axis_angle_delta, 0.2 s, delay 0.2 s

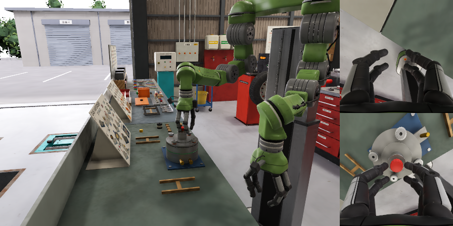R 483 -110 160, 0 0 -100, -83 -56 1, 34, tips 18 -25 147, 18 25 147, -18 25 147, -18 -25 147. L 514 354 100, -1 0 -100, 18 -98 0, 37, tips 19 27 146, 18 -26 147, -18 -26 147, -18 27 146. Base. Camera 1040 719 519, -48 -83 -28, -87 50 -1

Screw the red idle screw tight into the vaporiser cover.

right position: -0.7 -1.4 0.0; rotation: 0.00 0.00 1.00 52.6; gripper: 3.3; thumb: 0.0 0.0 0.0; index: 0.0 0.0 0.0; middle: 0.0 0.0 0.0; ring: 0.0 0.0 0.0
left position: 0.0 0.0 0.0; rotation: 0.98 -0.17 -0.05 0.1; gripper: 3.8; thumb: 0.0 0.0 0.0; index: 0.0 -0.1 0.0; middle: 0.0 0.0 0.0; ring: 0.0 0.0 0.0
base: 0.0 0.0 0.0
